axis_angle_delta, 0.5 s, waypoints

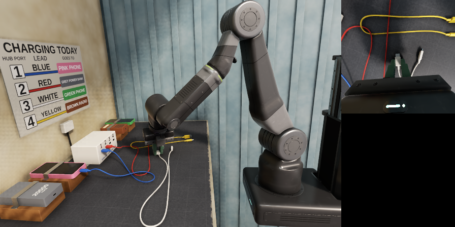R 523 2 15, 18 -38 -91, -90 -43 0, 15. Base. Camera 329 733 371, 17 -95 -26, -99 -16 -7

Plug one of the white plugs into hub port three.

position: -0.1 -0.1 2.9; rotation: 0.99 -0.13 -0.11 0.2; gripper: 0.0
base: 0.0 0.0 0.0
